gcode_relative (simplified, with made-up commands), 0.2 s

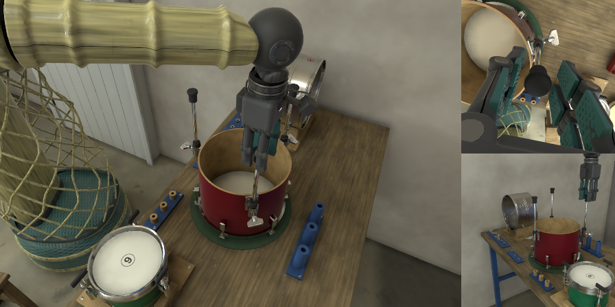R 905 -511 1129, 0 0 -100, -44 -90 0, 39. Base. Camera 849 -948 1556, 0 71 -70, 100 2 2

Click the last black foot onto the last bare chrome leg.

G91 G1 X1.0 Y-0.1 Z4.4 A-0.3 B0.0 C0.0 S38.4
